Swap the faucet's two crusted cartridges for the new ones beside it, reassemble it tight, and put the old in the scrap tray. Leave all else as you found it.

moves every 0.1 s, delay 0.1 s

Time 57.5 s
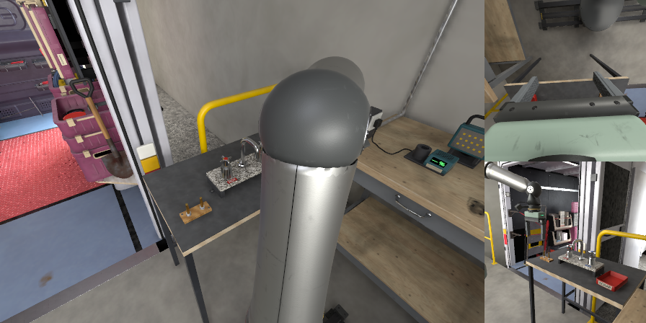C538 R558608376500600500419500442110e519525298 E464538

hold
B500497500
B500490500
B500481500
B499471500
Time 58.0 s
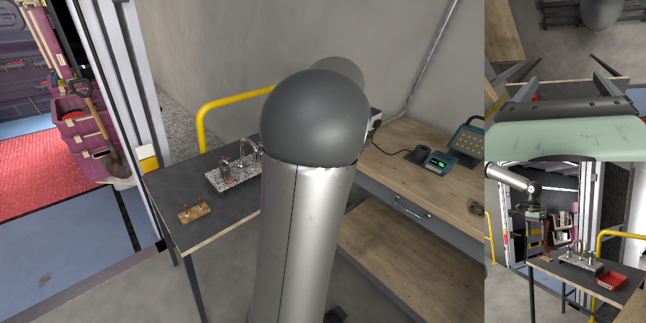C538 R558608376500600500419500442110e518525298 E464538

B499462500
B500455500
B499448500
B499442500
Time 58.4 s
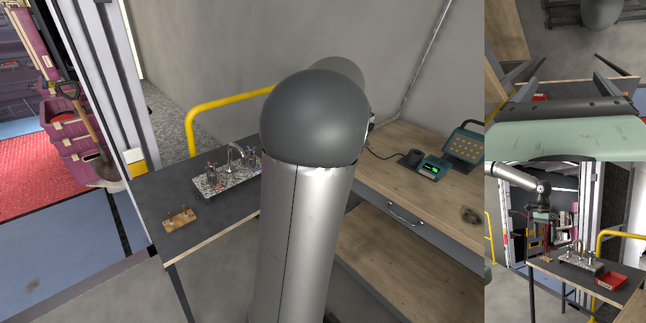C538 R558608376500600500419500442110e517525297 E464538

B499438500
B499436500
B499434500
B498433500
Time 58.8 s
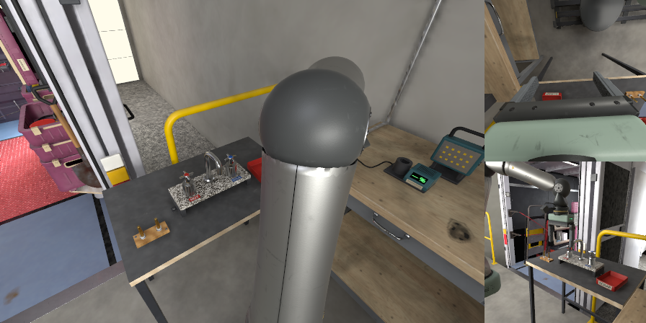C538 R558608376500600500419500442110e516525296 E464538

B499435500
B500438500
B499441499
B498446499
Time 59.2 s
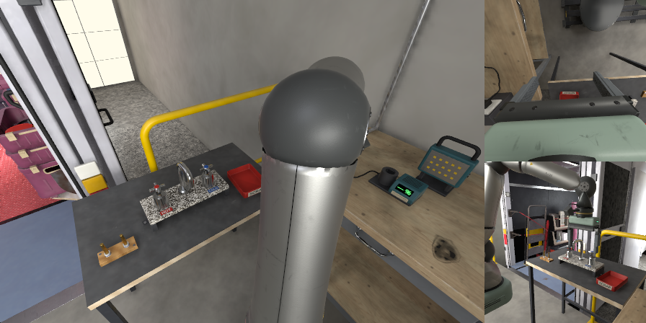C538 R558608376500600500419500442110e516525296 E464538

B499453500
B500460501
B500468500
B500476500
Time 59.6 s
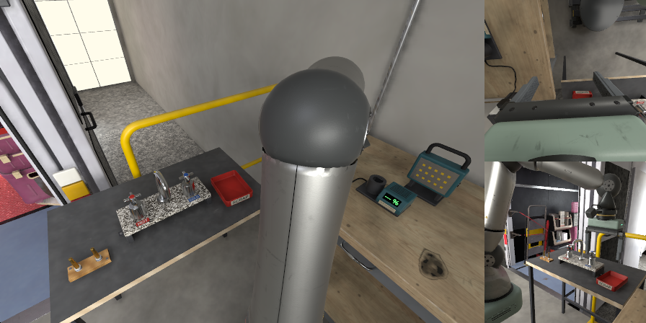C538 R558608376500600500419500442110e517525297 E464538

B499486500
hold
hold
hold
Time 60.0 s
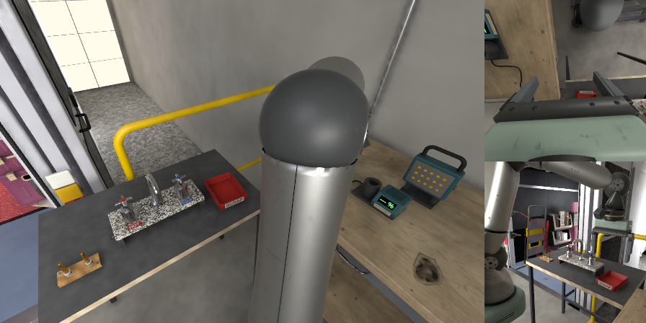C538 R558608376500600500419500442110e519525299 E464538

hold
hold
hold
E503501
E521505
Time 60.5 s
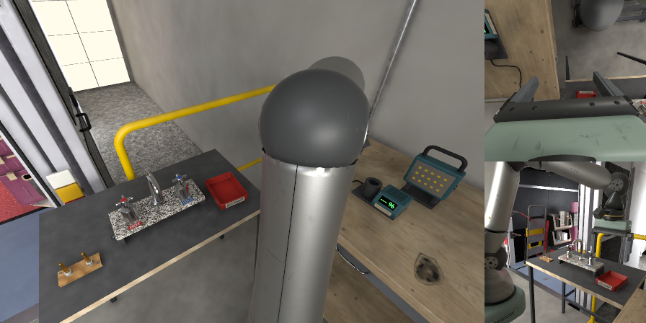C538 R558608376500600500419500442110e519525298 E464538

E550511
E578517
E592520
E583519
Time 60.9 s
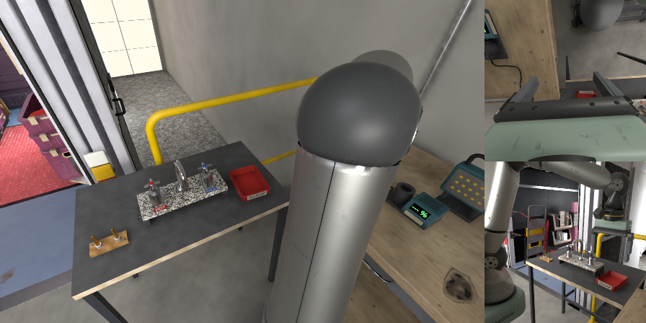C540 R583607364500600500410500457110e531524295 E474540

E556513
hold
hold
hold
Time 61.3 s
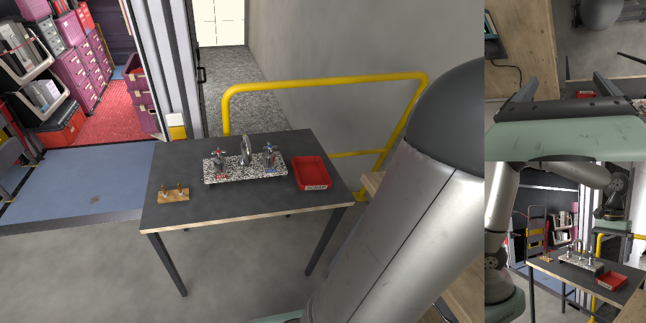C544 R618606337500600500401500484110e548522285 E490544

hold
hold
hold
R490501507
R479502516500500500460
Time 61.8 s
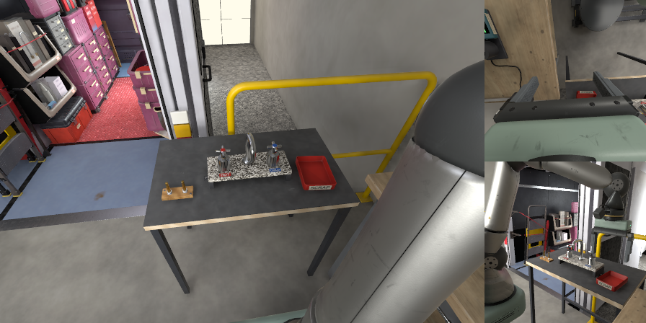C544 R619606335500600500401500486110e549522284 E492544

R467502525500500500460
R459503531500500500467
R454504534
R453504535
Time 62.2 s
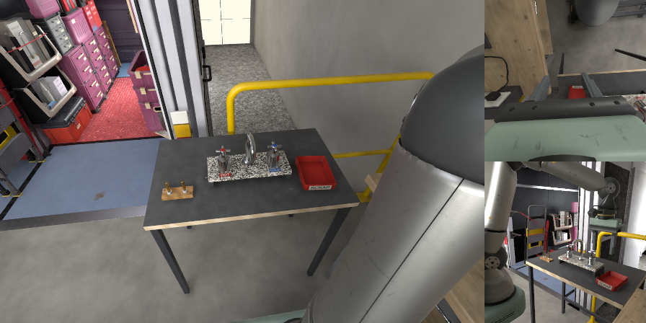C544 R604607347500600500401500486062e545522284 E492544

R453504534
R453504535
R453504535
R453504535500501500500
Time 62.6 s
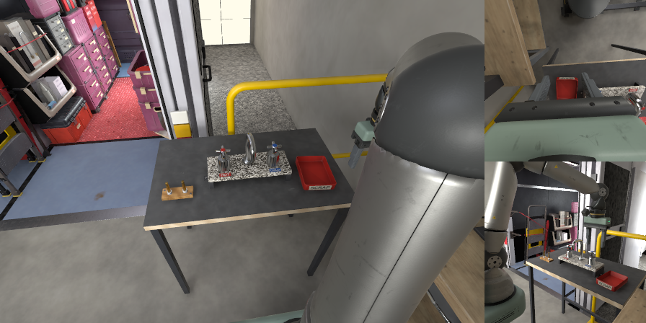C544 R583609363500600500401500486062e541522287 E492544

R454503535
R453504535
R453504534
R454504534
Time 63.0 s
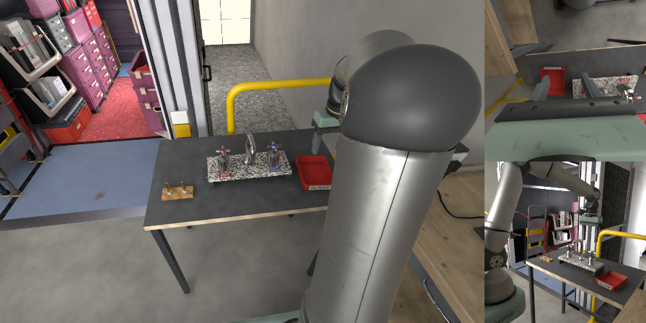C544 R564610377500600499401500487062e537525295 E492544

R455504534
R459504531
R468503523
R479502515
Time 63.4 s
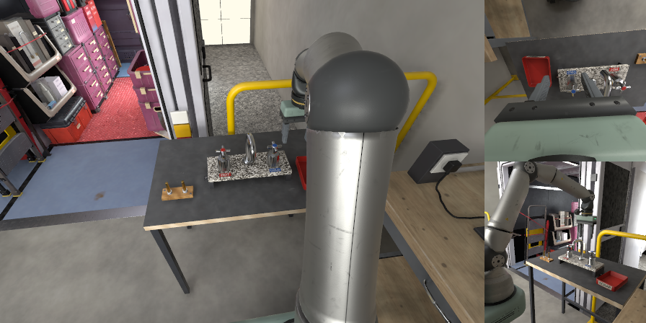C544 R543612392500600499401500487062e532529305 E492544

R490500508
hold
hold
hold
hold
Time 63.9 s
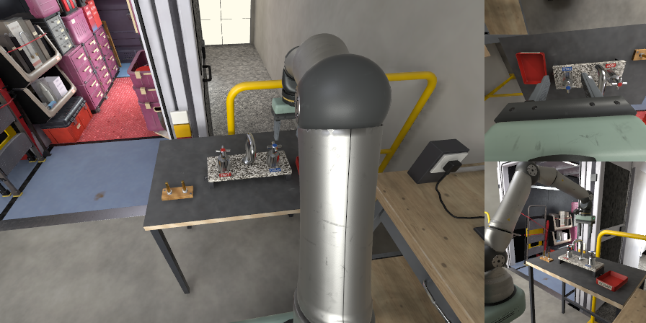C544 R539612396500600500401500487062e530531309 E492544

R498504514501515500500
R496508530501529500500
R493515544500533501500
R492521550500533501500
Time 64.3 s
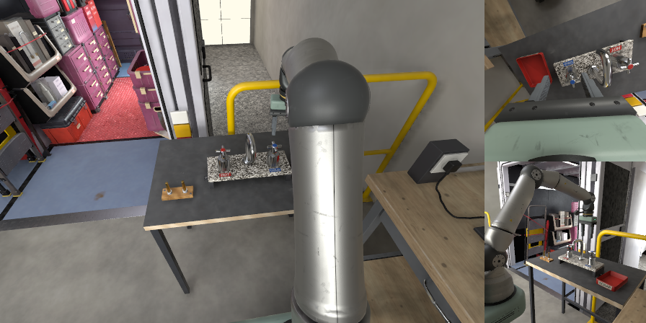C544 R538615404500600500401500515062e528535314 E492544

R493537545500533500500
R495551533500531500500
R497555518501520500500
R499553508501508500500
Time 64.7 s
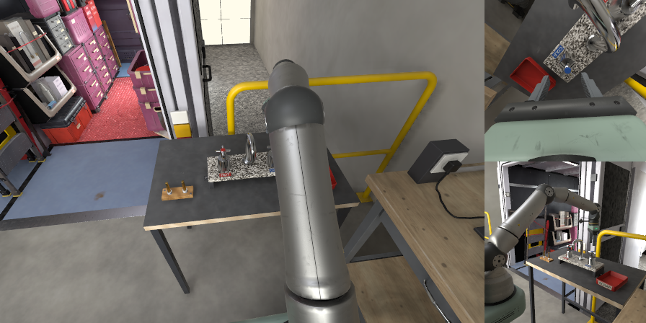C544 R535633422500600499419500559062e524552333 E492544

R499541502e494514510
R500528500
R500513500
R501504500
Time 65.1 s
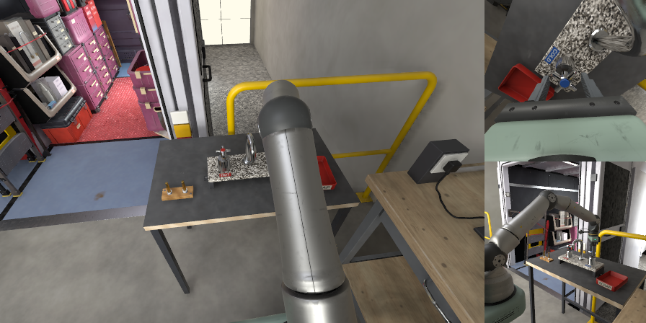C544 R534649423500600500421500562062e522559339 E492544

hold
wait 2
R500499499
R500500499500500500460
R500500499500500500460
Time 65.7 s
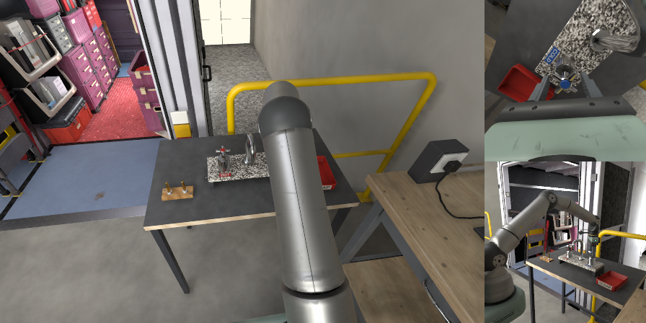C544 R535649423500600500421500561062e522559339 E492544

R500500500500500500460
R499500499500500500465
R500498499
R500487499
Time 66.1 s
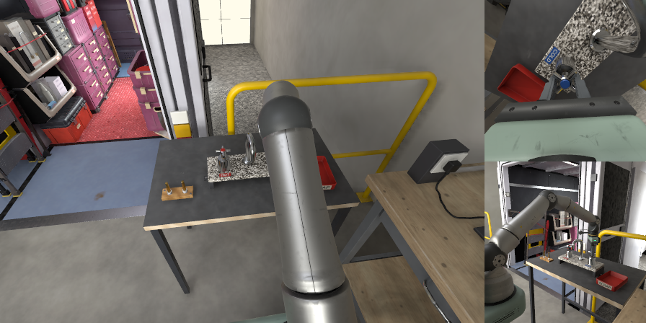C544 R534649423500600500421500561034e522559338 E492544

R499472499
R497457497
R494448495
R488445488
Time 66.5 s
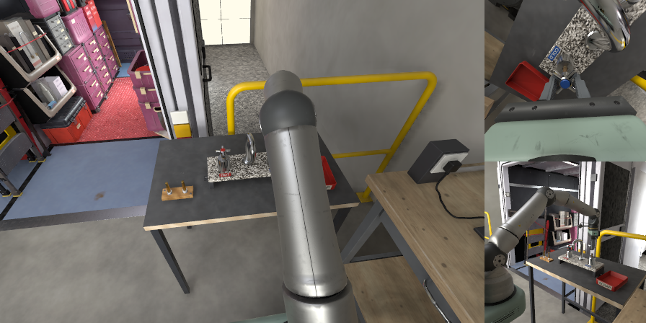C544 R534635422500600500421500561034e522555335 E492544

R480450481
R470461472
R463473466
R458487462
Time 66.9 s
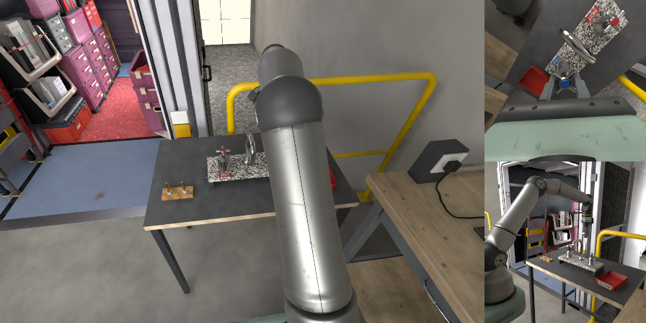C544 R523615412500600501421499561034e519544324 E492544

R457498461
R460506462
R464512466
R471527473
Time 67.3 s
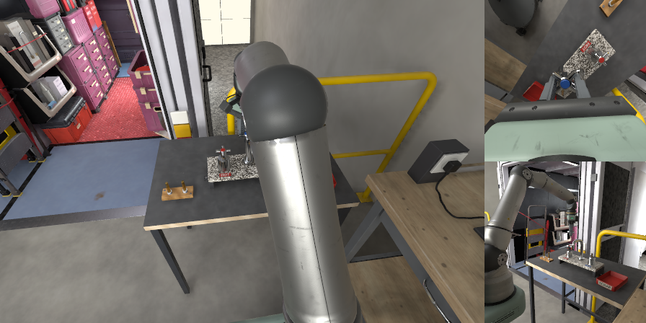C544 R505615395500600501421500561034e514534309 E492544

R478542480
R484552486
R489556490
R493558494
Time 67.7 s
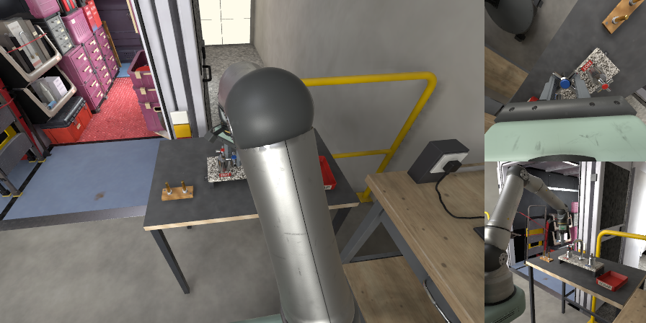C544 R495635387500600500421500561034e510534307 E492544

R496559496
R498560497e484522523
R498558498e485525523
R498551499
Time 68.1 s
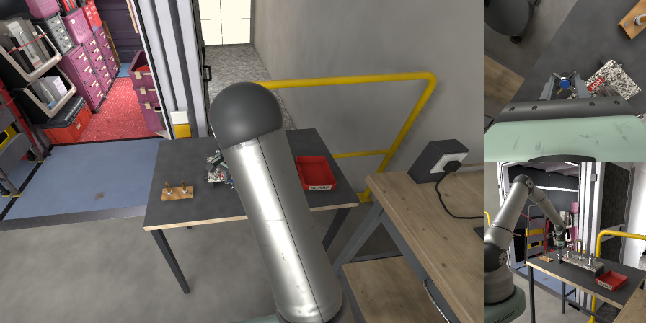C544 R494662385500600500421500561034e503542316 E492544

R500542499
R500529500
R500518500
R500508500
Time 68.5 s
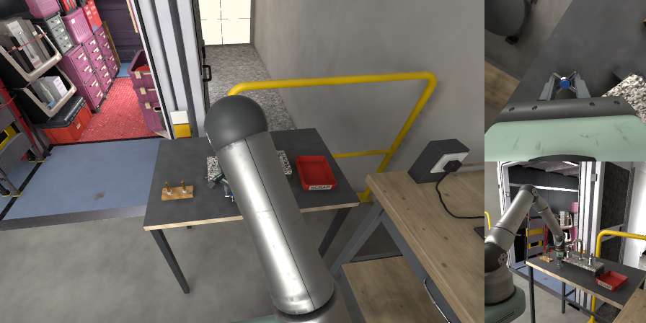C544 R493678385500600500421500561034e500551324 E492544

hold
hold
R500501500500500500516
hold
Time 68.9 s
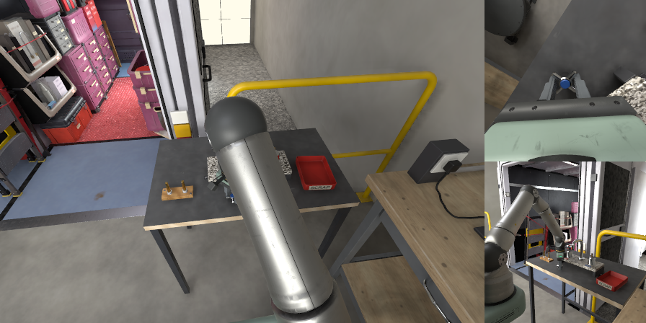C544 R493679385500600500421500561035e500552325 E492544

hold
hold
R500492500
R500478500
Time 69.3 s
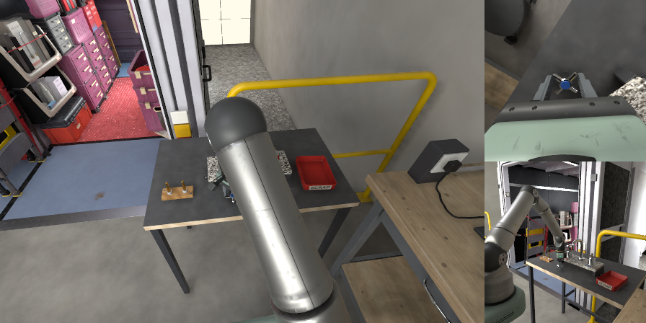C544 R493679385500600500421500561050e500552325 E492544

R500462500500500500516
R501448501
R502439502500503500500
R504436503500509500500
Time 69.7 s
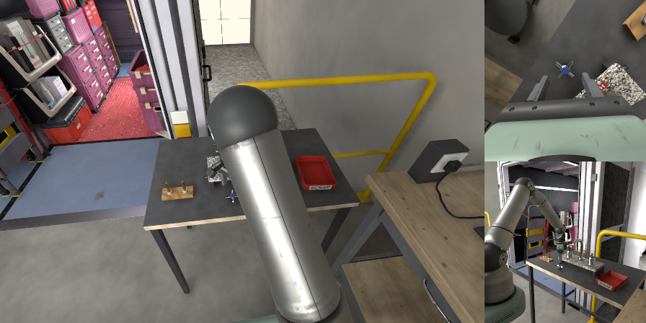C544 R494660385500600501422499562066e502544318 E492544

R507436506499519500500
R510437510499532500500
R516441515500541500500
R522445521500544500500
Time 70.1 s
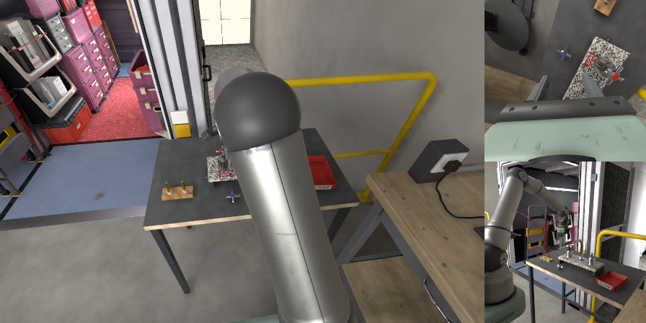C544 R497631388500600500450499587066e506535307 E492544

R530456529499544500500
R539472537499543500500
R545490542500543500500
R546506543500544500500
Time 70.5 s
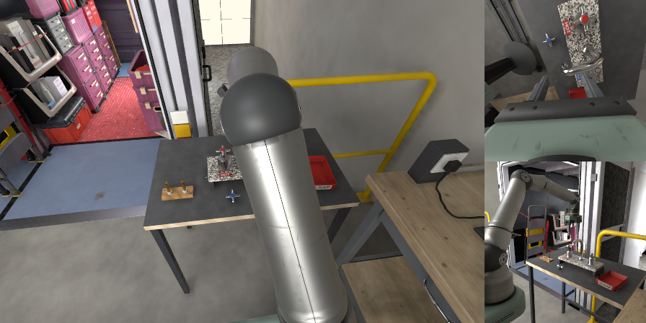C544 R512614402500600500515500599066e508537311 E492544

R543522541500544500500
R538537536501543500500
R530548527501543499500
R519557518500543500500
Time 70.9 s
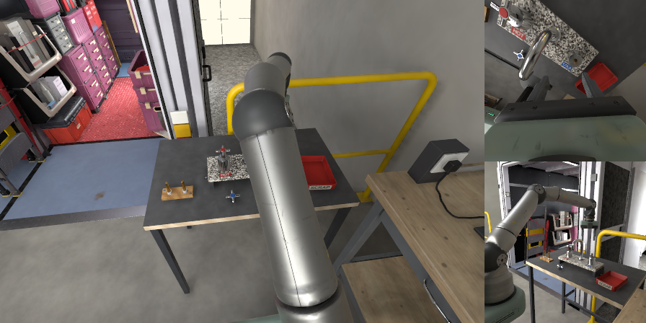C544 R530626419500600500574500568066e511552329 E492544

R510559511501543500500
R505554504501544499500
R501542501501534500500
R500532500501516500500e491516507
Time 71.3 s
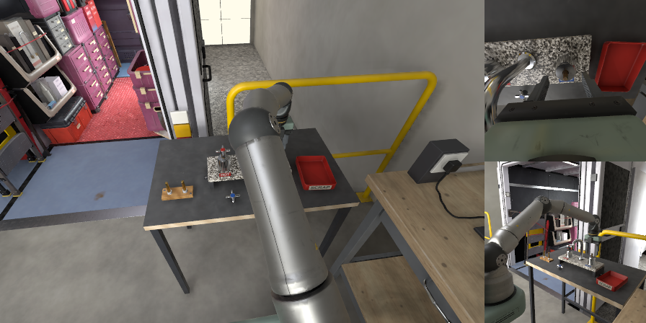C544 R534650423500600500600500509066e508565339 E492544

R500520500500504500500
hold
R501501500
hold
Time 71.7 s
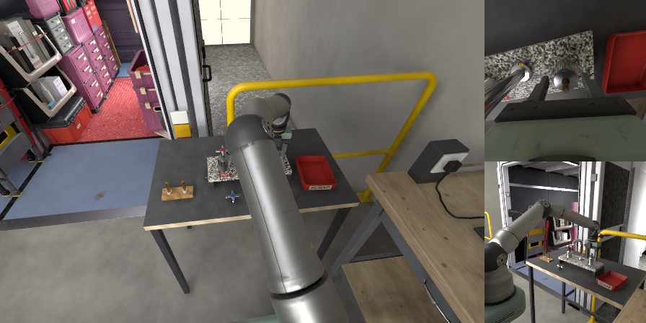C544 R534657423500600500600500500066e506571341 E492544

hold
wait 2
R500500501500500500460
R501500501500500500460
R501500500500500500460
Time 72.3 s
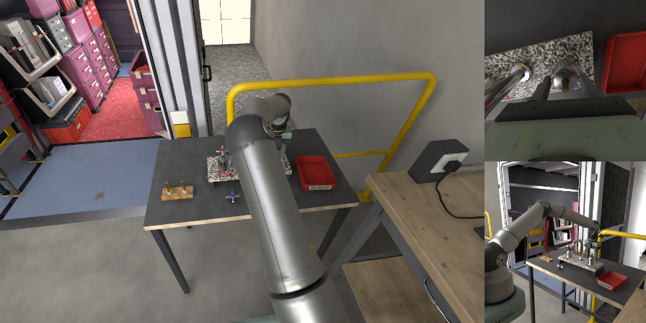C544 R535657423500600500600500501050e506571341 E492544

R500500500500500500490
R500500500500496500490
R500500500500476500490
R500499500500454500500
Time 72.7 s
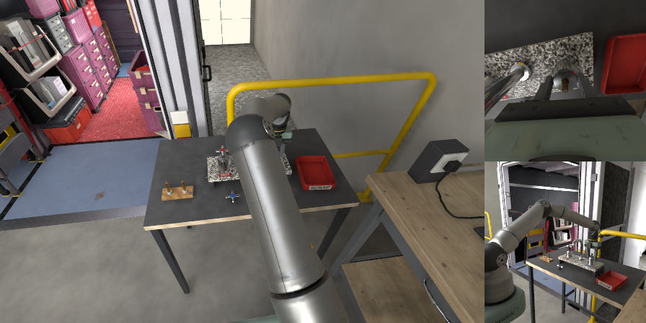C544 R535657423500600500600500508050e506570341 E492544

R500499500500444500500
R500499500500442500500
R500499500500442500500
R500499500500443500500
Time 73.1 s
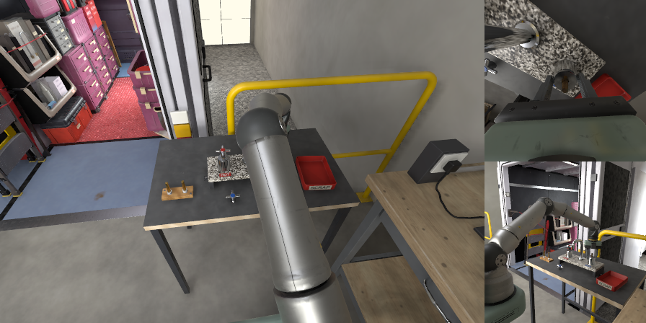C544 R535657423500600500560500580050e512567341 E492544

R500499500500444500500
R500499500500443500500
R499499500500443500500
R499498499500444500500
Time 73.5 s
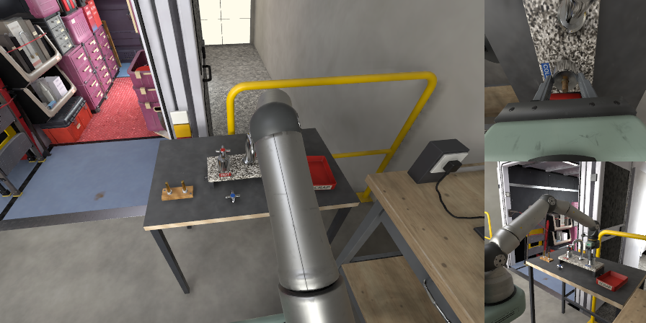C544 R535657423500600500477500597050e518564341 E492544

R499498499500443500500
R500498499499443500500
R500498499499443500500e512497500
R500498499499443500500
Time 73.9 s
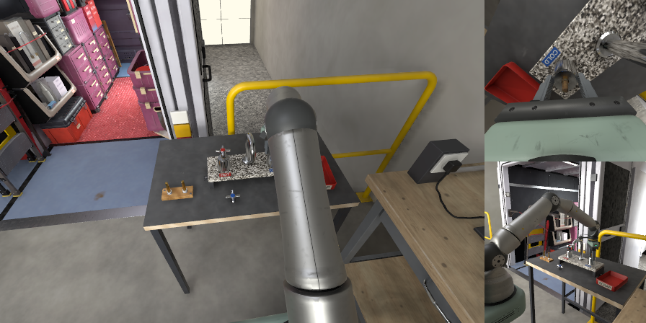C544 R535657423500600501410500544050e525561340 E492544

R500498499499443500500
R500498499500443499500
R500498499500443499500
R500498499500443499500
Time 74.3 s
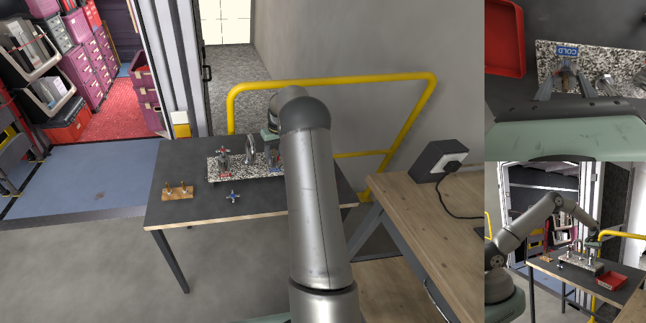C544 R535657423500600500409500459050e531560340 E492544

R500498499500443500500
R500498499500443500500
R500498499500443499500
R500498499500443499500
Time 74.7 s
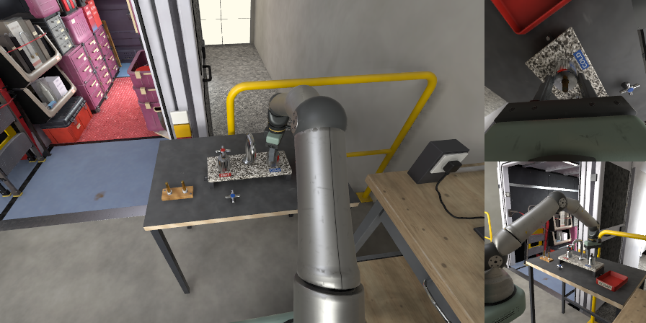C544 R535657423500600500474500404050e538560340 E492544

R500498499500444500500
R500498500500443500500
R500498500500443500500
R500498500499444500500
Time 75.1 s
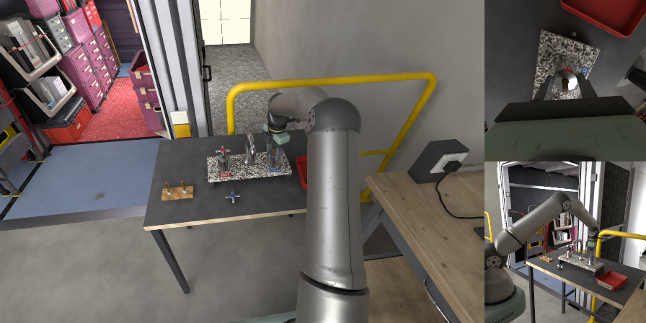C544 R535657423500600501557500418050e545561341 E492544

R500498500499443500500
R500498500500445500500
R500498500500459500500
R500498500500473500500
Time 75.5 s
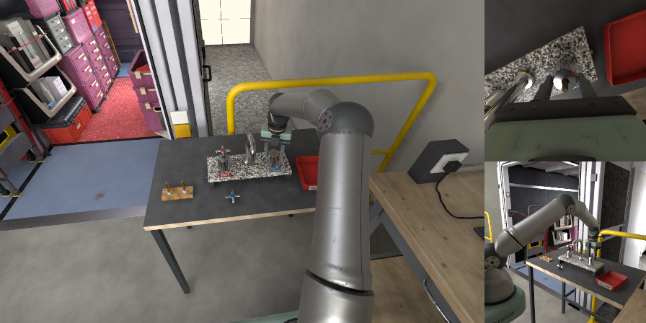C544 R535657423500600500599500487050e552564341 E492544

R499498500500479500500
R499498500500480500500e513506500
R498499499500479500500e532519502
R499498500500484500500e537525502
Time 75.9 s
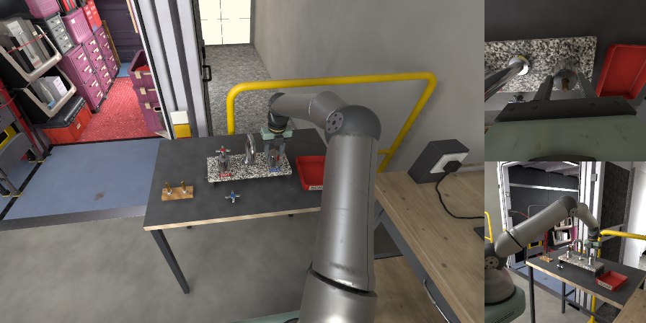C544 R535657423500600500598500521050e556565341 E492544

R499498500500493501500
hold
hold
R499498500500500501510
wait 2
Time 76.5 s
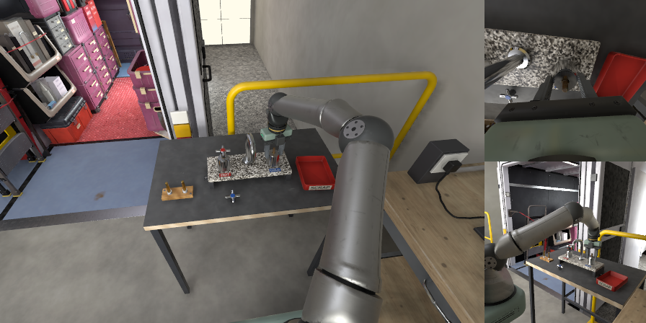C544 R535657423501600500595500531050e565572342 E492544

hold
hold
hold
R501502500500511500500
R500503500500533500500
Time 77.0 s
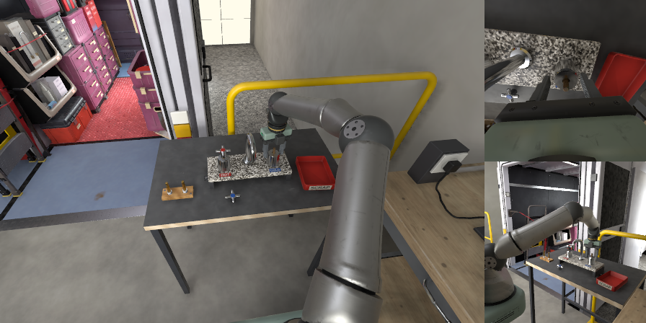C544 R535656423500600500595500531060e565572342 E492544

R499502499500550500500e493494499
R500501499500555500500
R501501500500556500500
R500500500500556500500
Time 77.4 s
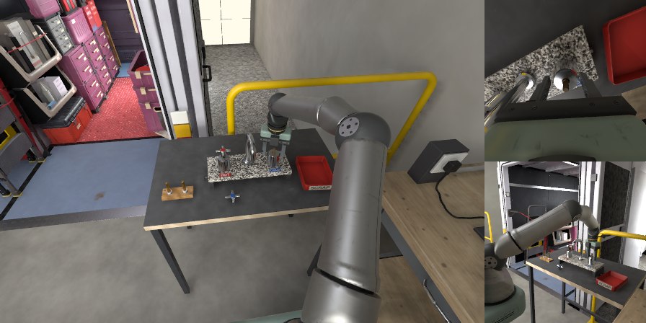C544 R535657423500600500594500466060e562569342 E492544

R500499500500555500500
R500500500500555500500
R500500500500556500500
R500500500500556500500
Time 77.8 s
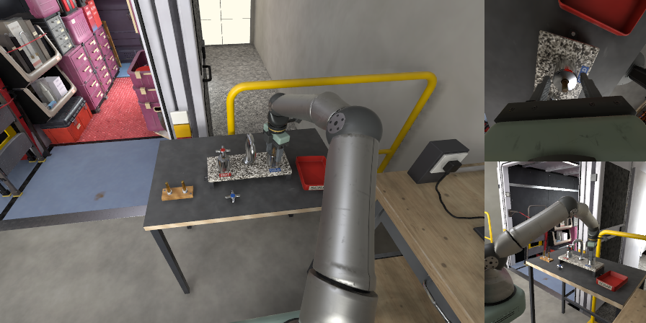C544 R535657423500600500536500407060e556566341 E492544

R500500500500555500500
R500500500500555500500
R500500500500555500500e489496499
R500499500500555500500
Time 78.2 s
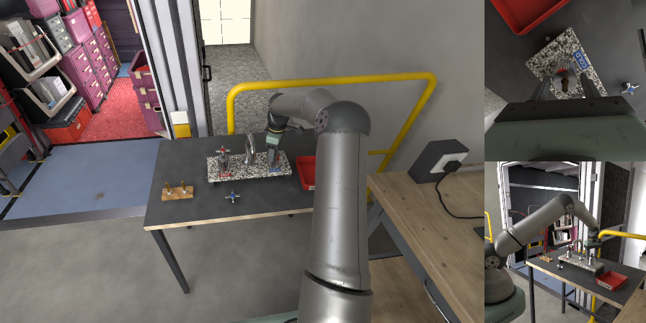C544 R535657423500600500453500412060e549563341 E492544

R500500500500556500500
R499500500500556500500
R500500500500555500500
R501500500500555500500
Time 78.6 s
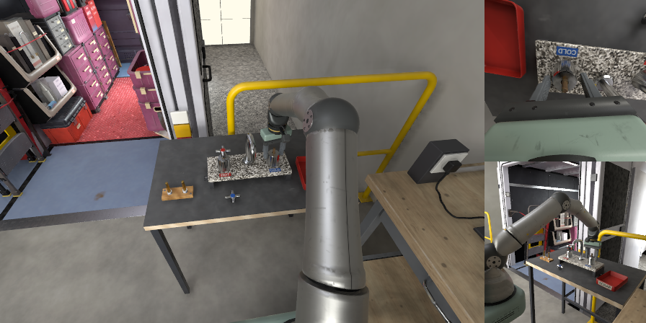C544 R535657423500600500402500479060e543561341 E492544

R500500500500555500500
R500500500500556500500
R500500500501556500500
R500500500501556500500
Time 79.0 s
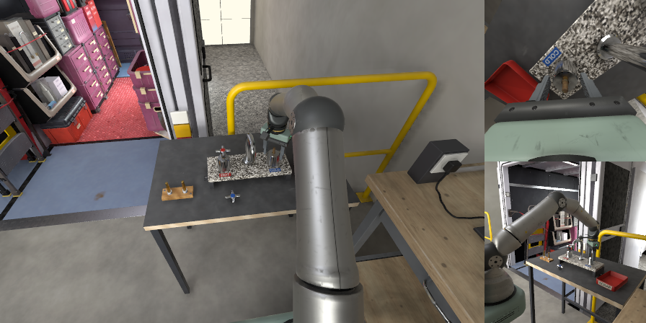C544 R535657423500600500420500560060e536561341 E492544

R500500500500555500500
R500500500500555500500
R500500500500555500500
R500500499500555501500e490502500
